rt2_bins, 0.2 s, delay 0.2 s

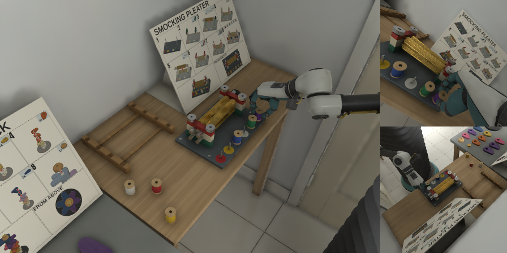R 386 -431 48, 15 -8 -99, 86 -49 17, 19, tips 15 29 124, 24 62 125, 6 64 125, -10 43 56, -22 42 51. Base. Camera 536 402 789, 6 -70 -71, -99 -12 3

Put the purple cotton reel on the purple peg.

0 128 128 128 128 128 128 185 128 123 128 127 132 128 128 132 128 128 128 128 128 128 128 128 128 128
